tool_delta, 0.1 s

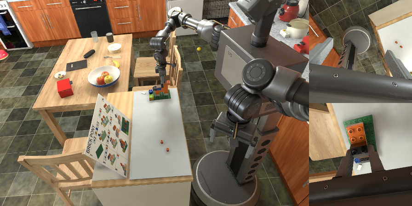R -18 930 1186, -1 100 1, 8 1 -100, 31. L 204 616 410, 0 100 0, -82 0 57, 110. Base. Camera 1078, -6 69 72, 100 8 0

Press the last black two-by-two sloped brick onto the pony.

R500500509500500500471 L500500500 B500500500
